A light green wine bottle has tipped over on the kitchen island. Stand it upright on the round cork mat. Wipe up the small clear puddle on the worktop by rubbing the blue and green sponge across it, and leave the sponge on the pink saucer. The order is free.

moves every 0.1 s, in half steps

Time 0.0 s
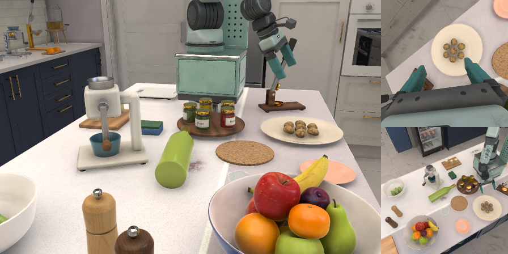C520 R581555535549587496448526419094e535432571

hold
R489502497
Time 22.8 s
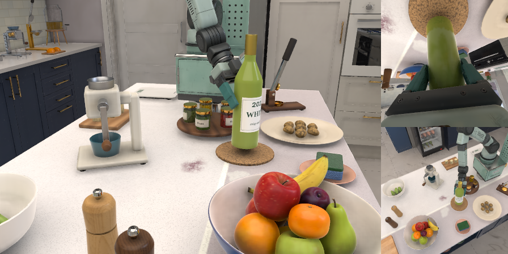C520 R541570488541572444580500559077e493453545

R500504506501502497500
R501498502499500498500
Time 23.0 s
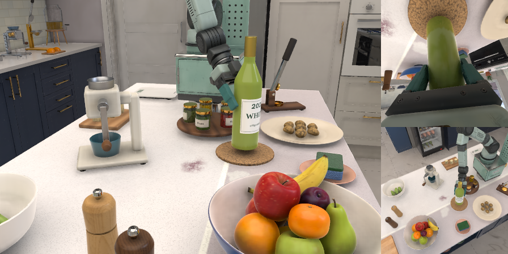C520 R541571489541573445581500559077e492454545

R500494500
hold
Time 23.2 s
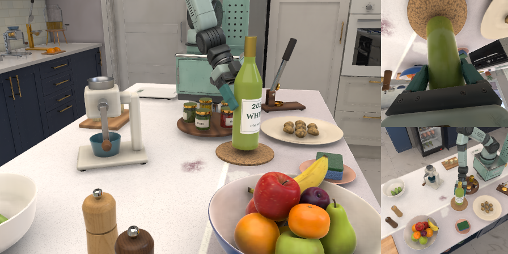C520 R541571488541572445581500559077e492454545

hold
R501498502
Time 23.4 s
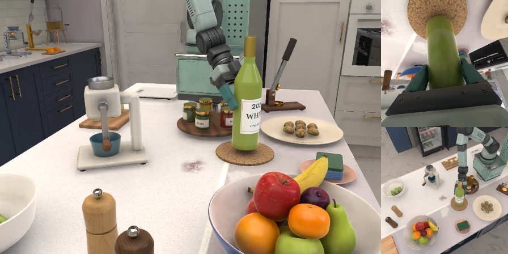C520 R541571488541572445581500559077e492454545

R501502502497500499500
R501506502
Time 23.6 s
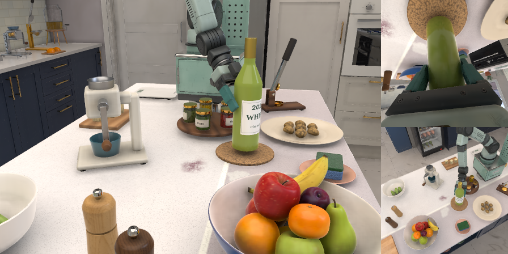C520 R541572489541572444581500559077e492454544

R498504501
R498504501
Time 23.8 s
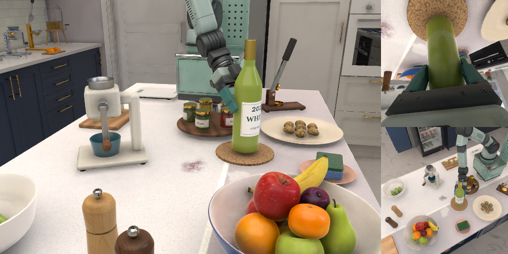C520 R541573489541572444581500559077e492455543

R498504501497500499500
R498506501
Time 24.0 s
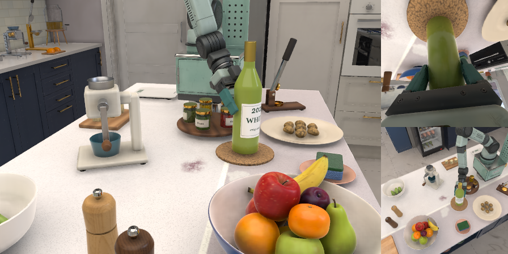C520 R541574489541572444581500559077e492456542

R498506501
R500506500
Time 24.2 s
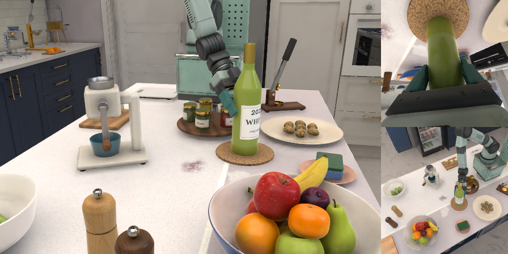C520 R541575488541572444580500559077e492457541

R499494503
R499494503
